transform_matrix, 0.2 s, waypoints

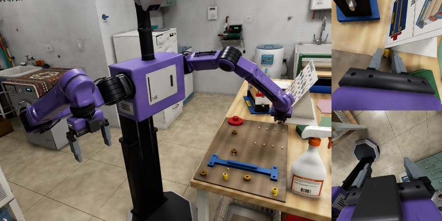R 259 -460 270, 0 0 -100, 0 -100 0, 94. L 516 497 39, -19 61 -77, 96 29 0, 31. Base. Camera 864 -729 661, -64 64 -42, 73 68 -9
right matrix: 1.000 0.000 0.000 0.259 0.000 -1.000 0.000 -0.460 0.000 0.000 -1.000 0.270; gripper: 0.094
left matrix: -0.223 0.957 -0.187 0.516 0.734 0.291 0.614 0.497 0.642 -0.001 -0.767 0.039; gripper: 0.031
base: 0.000 0.000 0.000

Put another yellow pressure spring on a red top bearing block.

right matrix: 1.000 0.000 -0.001 0.259 0.000 -1.000 -0.001 -0.460 -0.001 0.001 -1.000 0.270
left matrix: -0.226 0.955 -0.191 0.514 0.735 0.296 0.610 0.504 0.640 -0.003 -0.769 0.020
